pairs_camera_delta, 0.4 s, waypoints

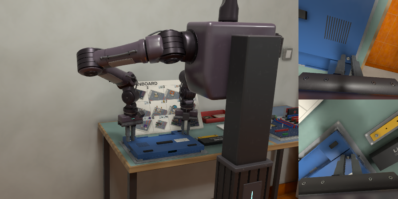R 185 167 1540, -3 97 24, 98 7 -16, 14. L -90 186 1434, -2 97 24, -85 11 -51, 14. Base. Camera 570, 2 -97 -24

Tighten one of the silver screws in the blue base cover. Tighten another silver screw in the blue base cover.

R: position x=+0 y=+0 z=+0 rotation rx=+0.0 ry=+0.1 rz=+0.0 grip=-14 | L: position x=+0 y=+0 z=+0 rotation rx=-0.1 ry=+0.2 rz=+0.0 grip=-14 | base forward=+0 left=+0 turn_left=+0.0
